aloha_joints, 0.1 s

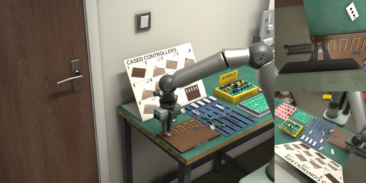R joints -24 22 22 97 -9 62 48, 423 331 32, 0 0 -100, 1 -100 0, 16. Torso joints 283. Camera -548 1130 857, 74 -50 -45, -56 -83 -2
[-0.416, 0.382, 0.376, 1.698, -0.151, 1.087, 0.831, 0.15, 0.283]

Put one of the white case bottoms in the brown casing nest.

[-0.416, 0.383, 0.375, 1.700, -0.152, 1.085, 0.831, 0.11, 0.283]
